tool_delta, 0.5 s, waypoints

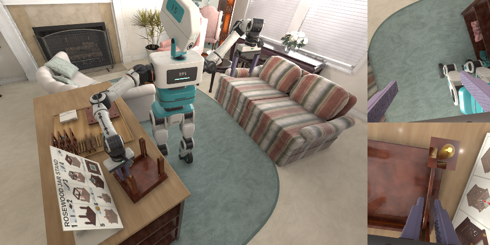R -261 821 472, -1 100 -1, -72 -1 -69, 20. L 378 450 968, 0 100 0, -93 0 -36, 128. Base. Camera 1716, 4 67 74, 100 -6 0

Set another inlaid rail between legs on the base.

R447502364501500503500 L499500500 B500500500
